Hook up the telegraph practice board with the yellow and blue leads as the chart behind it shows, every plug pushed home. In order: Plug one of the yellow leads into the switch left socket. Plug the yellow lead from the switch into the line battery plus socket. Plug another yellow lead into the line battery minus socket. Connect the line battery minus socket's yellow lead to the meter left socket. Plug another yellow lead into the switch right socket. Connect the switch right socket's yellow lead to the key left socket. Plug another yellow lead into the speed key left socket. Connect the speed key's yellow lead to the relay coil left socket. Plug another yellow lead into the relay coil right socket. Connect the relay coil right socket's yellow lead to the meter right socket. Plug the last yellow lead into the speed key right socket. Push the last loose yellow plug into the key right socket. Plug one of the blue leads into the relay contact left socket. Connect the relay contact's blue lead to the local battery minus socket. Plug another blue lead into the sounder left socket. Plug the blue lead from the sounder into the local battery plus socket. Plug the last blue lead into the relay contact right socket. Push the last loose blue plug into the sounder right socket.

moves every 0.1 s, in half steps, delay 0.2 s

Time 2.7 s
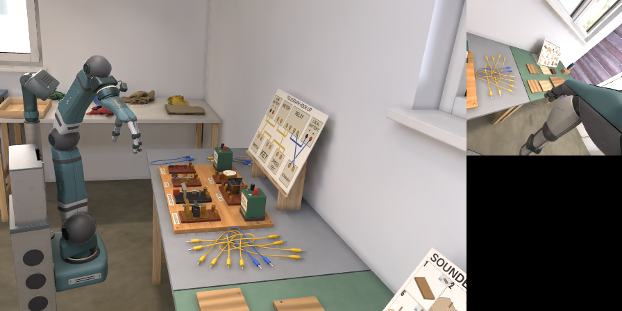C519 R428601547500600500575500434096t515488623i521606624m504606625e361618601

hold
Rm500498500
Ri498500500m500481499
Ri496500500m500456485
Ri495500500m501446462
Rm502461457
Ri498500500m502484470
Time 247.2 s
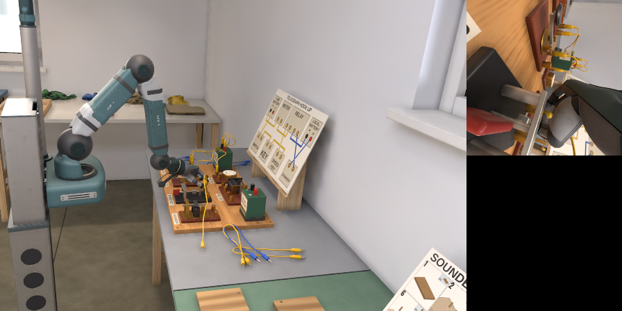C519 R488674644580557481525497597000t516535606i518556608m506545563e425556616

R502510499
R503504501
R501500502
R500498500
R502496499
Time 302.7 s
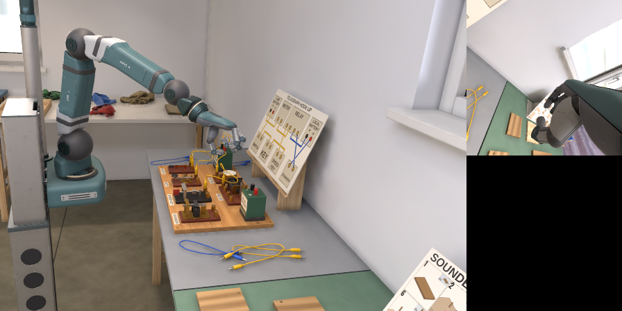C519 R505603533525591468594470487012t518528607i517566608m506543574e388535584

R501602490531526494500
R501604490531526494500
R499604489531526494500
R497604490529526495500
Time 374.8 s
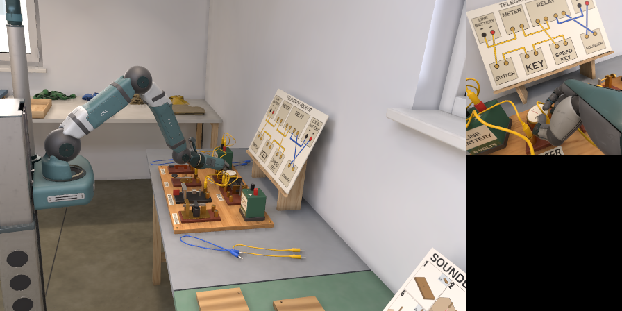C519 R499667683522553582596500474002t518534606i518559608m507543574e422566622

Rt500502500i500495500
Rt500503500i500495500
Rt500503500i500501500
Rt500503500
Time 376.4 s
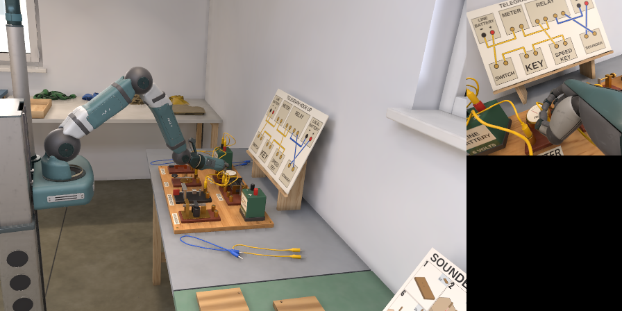C519 R499668683523552582596499474000t519540606i520553607m507544568e422567622

R498524501
Rm500500502
Rm500500502
hold
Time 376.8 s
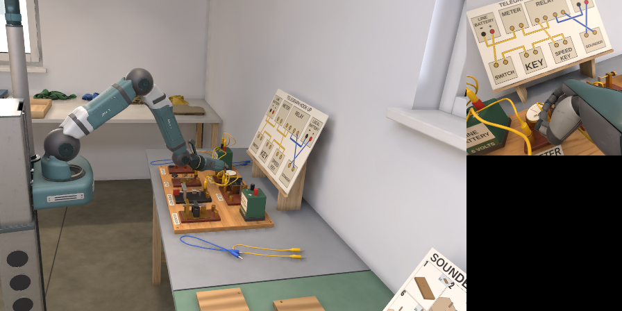C519 R499669683523552582596499474000t519539605i519553607m507543569e423568622

hold
R499514498
R499508498
R499502498
R499498498
R499498498
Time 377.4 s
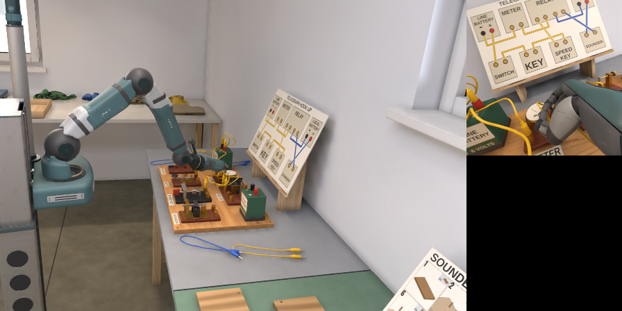C519 R499669683523553582596499474000t519539605i519553607m507543571e423568622

R499498498500500500500
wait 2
Ri501497498
Rt499499500i500501499m500500501
Rt499493500i499508499m500500502
Rt499489501i499511500
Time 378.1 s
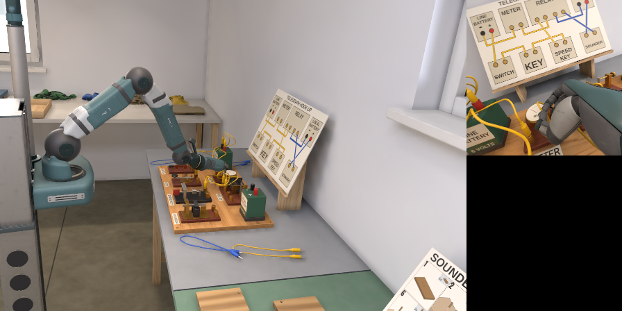C519 R499669683522553582596500474000t519540606i519554608m507543571e422567622

Rm499500502
Rt500495500i499505500m499500502
hold
Rm500500501
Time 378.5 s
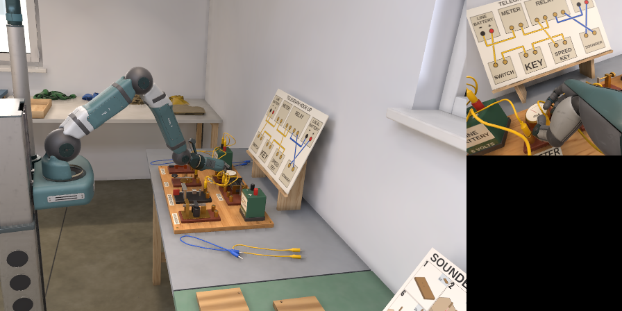C519 R499668683522553582596500474008t518530607i518564608m506543573e422567622

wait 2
R498496496
R496484484500502500500
R493466470500504500500
R494444455499506498500
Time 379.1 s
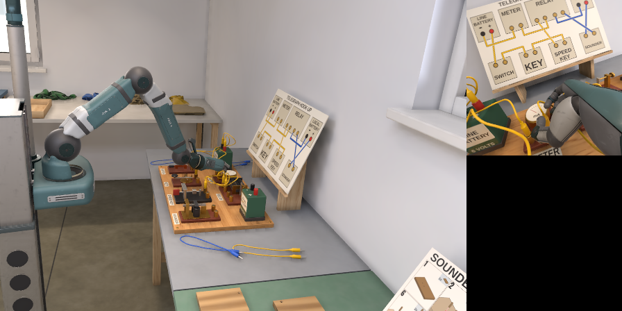C519 R499668682523553582596500473011t518529606i517566607m506543574e422567622

R500430441495506498500
R508434423489508497500
R517444406483508493500
R524456402472504490500
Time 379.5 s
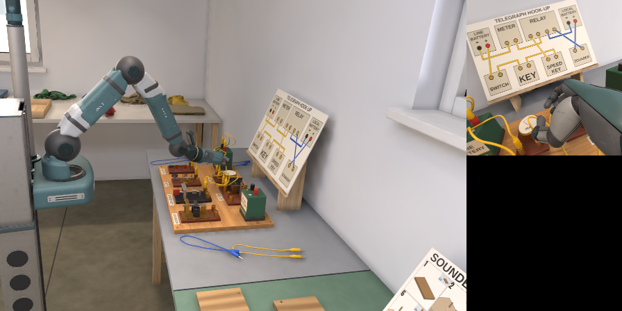C519 R498655671527555579595498469011t518529606i517566607m506543574e416557615

R528464405462500489500
R530474409458496489500
R533480409456494490500
R534484413457494492500
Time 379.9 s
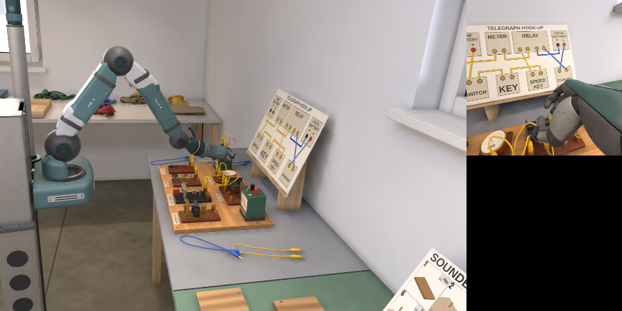C519 R504647650533569564594484470011t518529606i517566607m506543574e409548603

R536490416455492493500
R539496417453490494500
R542500418454490495500
R543504420455488497500
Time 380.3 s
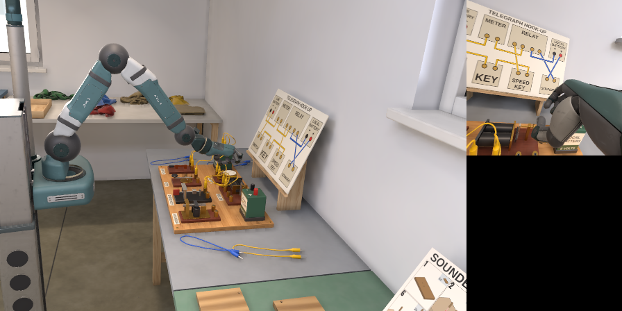C519 R511644630535585540594469483011t518529606i517566607m506543574e408546597

R544508421455488497500
R546512421455486497500
R548518421454486500500
R551520422455484502500
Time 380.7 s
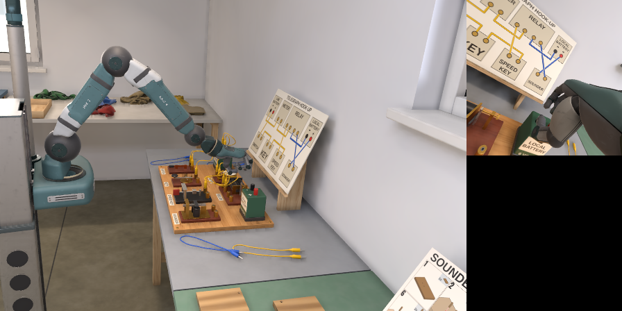C519 R521646613535593512593465504011t518529606i517566607m506543574e411547592

R552524424458484502500
R554528423458484502500
R558532423461484503500
R561536424462484505500
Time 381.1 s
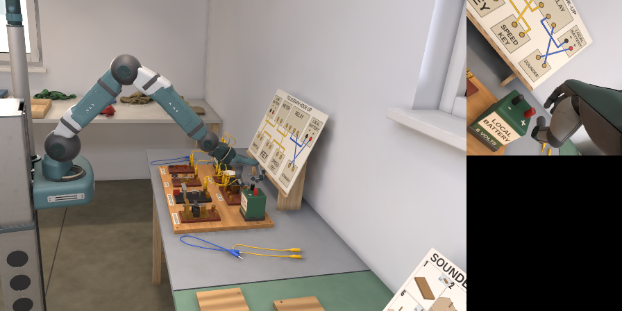C519 R532651595534593486592471526011t518529606i517566607m506543574e419553588

R561540424463484504500
R563542423465484503500
R566546425468486504500
R568550424471486505500
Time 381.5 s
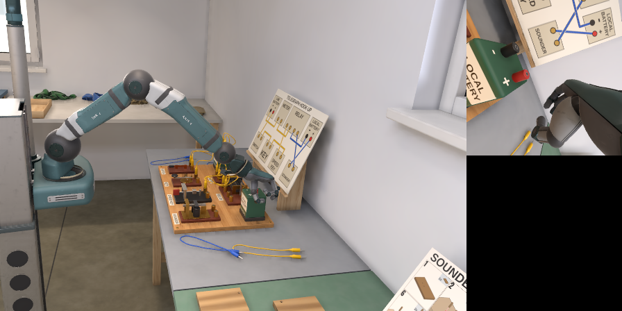C519 R545659578533587464588484544011t518529606i517566607m506543574e430563584

R567552427475490504500
R560548438488498502500
R550540450496502500500
R536528466499504498500
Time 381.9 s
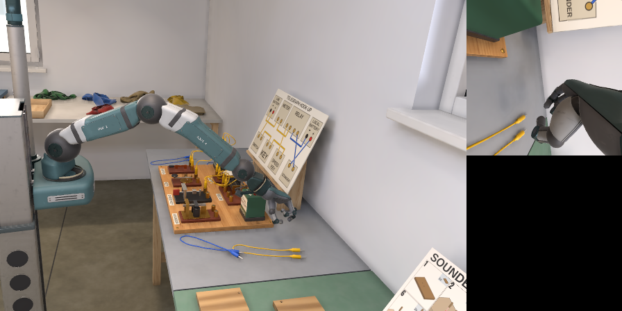C519 R560670561534580450585498553011t518529606i517566607m506543574e442581578

R524518478
R515512485
R509506491
R505504497500500500500
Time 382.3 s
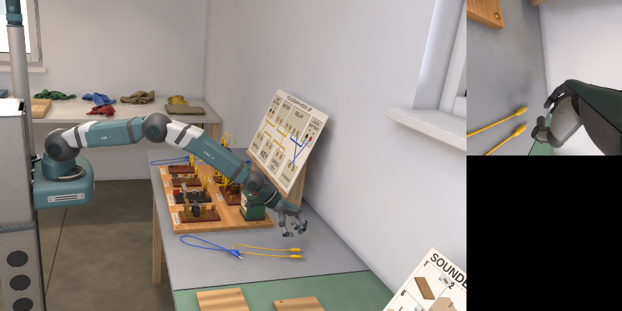C519 R568675554532579448586498551011t518529606i517566607m506543574e447595575

hold
hold
hold
R498496496506506499500
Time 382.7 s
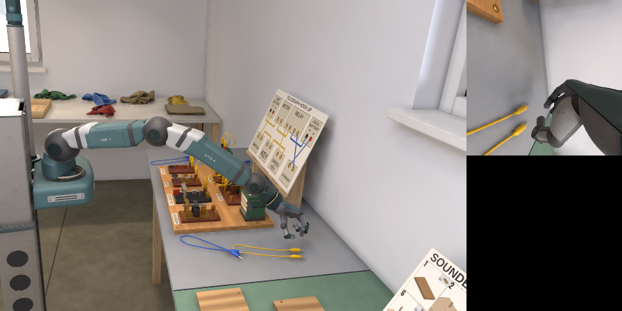C519 R568676553532579448586498551011t518529606i517566607m506543574e448598574

R494492494513512500500
R493492492520518498500
R496494493525522500500
R498494492531528499500
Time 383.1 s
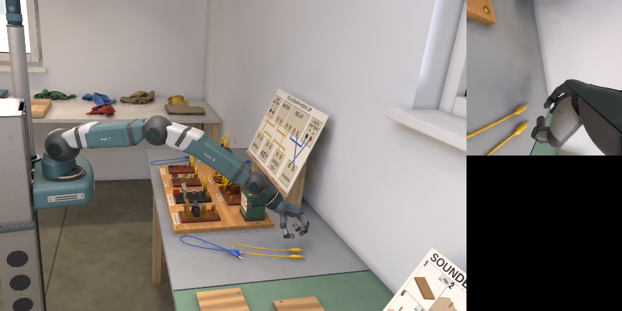C519 R568675553529583452589495545011t518529606i517566607m506543574e448597574

R497496490534532500500
R496494489536532499500
R494496489536532499500
R495498491534534500500
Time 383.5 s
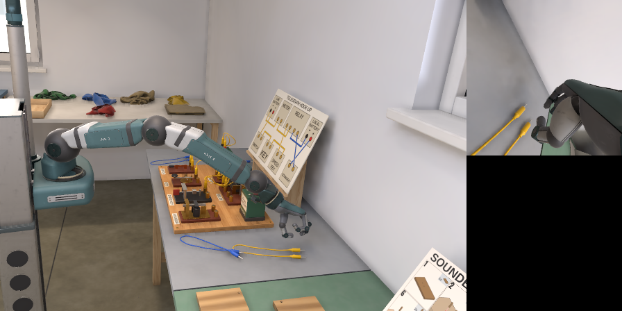C519 R567675551521592468596486523011t518529606i517566607m506543574e447597572

R495500491534534500500
R495500491533534498500
R494500489533534498500
R494502489533534498500
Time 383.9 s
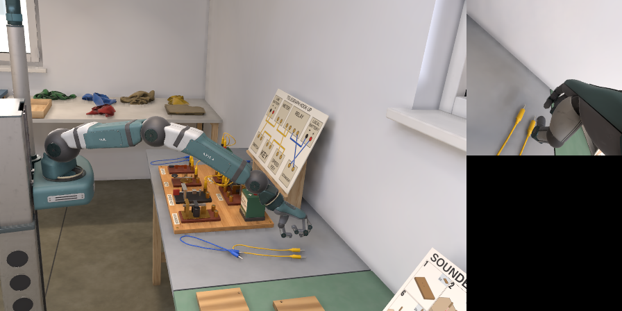C519 R565675550516598488598483493011t518529606i517566607m506543574e447597570

R494502489533534498500
R492504490533534498500
R492504490532534496500
R492504490529532498500
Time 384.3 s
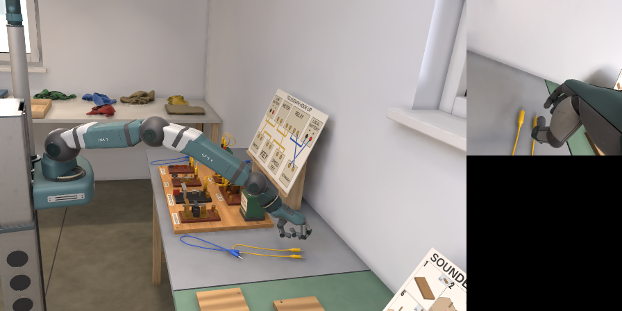C519 R564675549517598509592487464011t518529606i517566607m506543574e446597568

R493504492524526498500
R494506494517518498500
R495504496511512499500
R498504496507508501500
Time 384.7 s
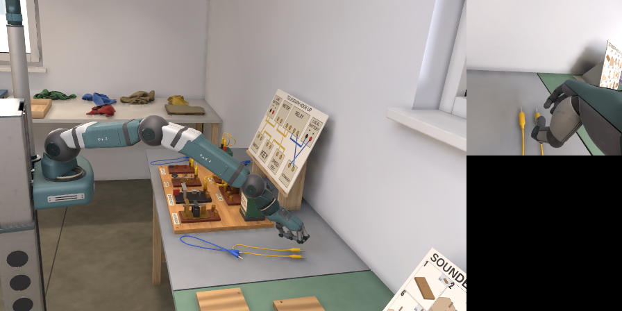C519 R563676548523594524582495442011t518529606i517566607m506543574e446596567

R498504496
R496504497
hold
hold
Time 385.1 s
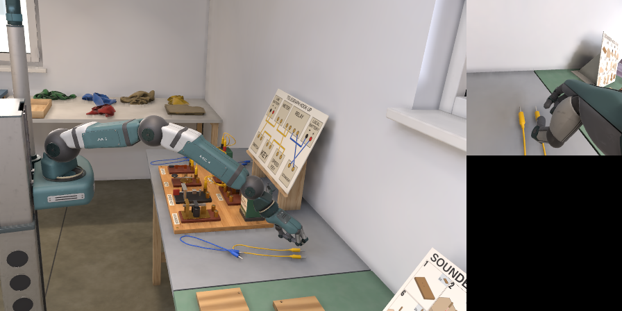C519 R562677547524593527579498438011t518529606i517566607m506543574e446596567

hold
R512510509t500498500i500502500
R525520521500496500500
R533528527500496500500
R536530528500496500500
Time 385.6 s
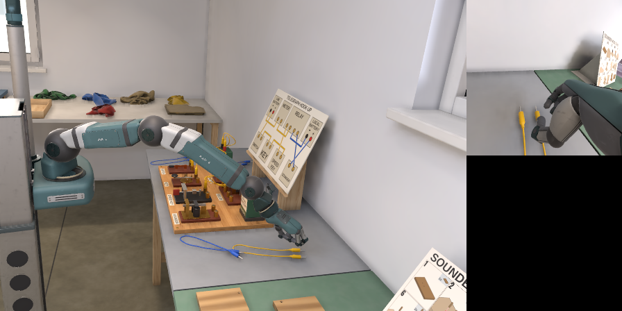C519 R563678548524593527579498438012t518528606i517566607m506543574e446597567

R534536525499496498500
R528540521499496498500
R514534513
R503522505
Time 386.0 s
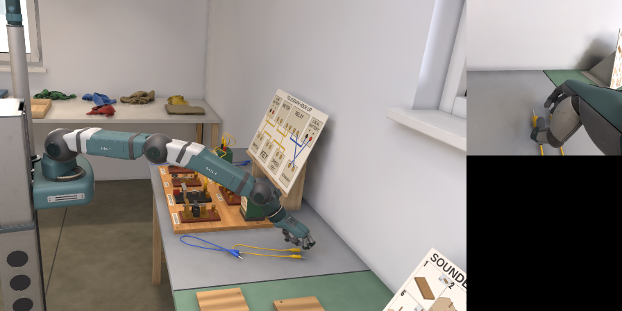C519 R570685554523593528581498441014t518527606i517568607m506543574e450614569

R499512503
R500508500
hold
hold
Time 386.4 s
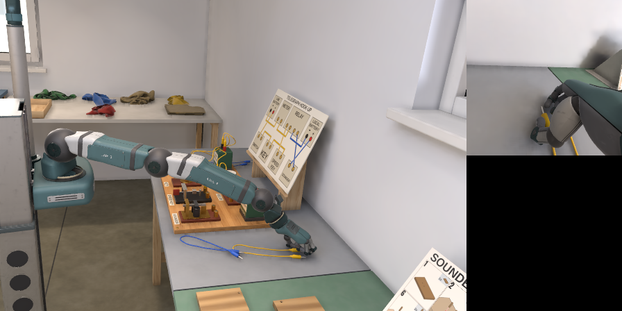C519 R572690555523593528582498442014t518527606i517568607m506543574e450623570

R500500500
hold
Rt500502500i500498500
Rt500505500i500495500
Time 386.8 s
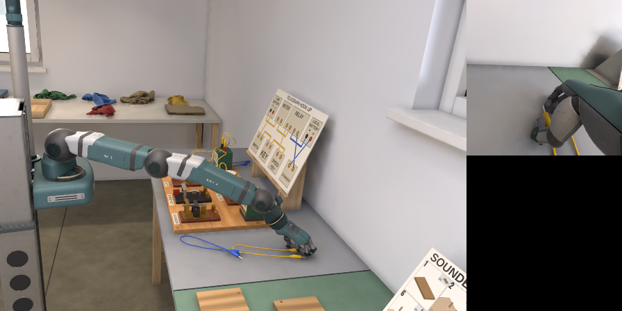C519 R572691555523593528582497442014t518527606i517568607m506543574e450624570

hold
Ri501495500
hold
Rt500501500
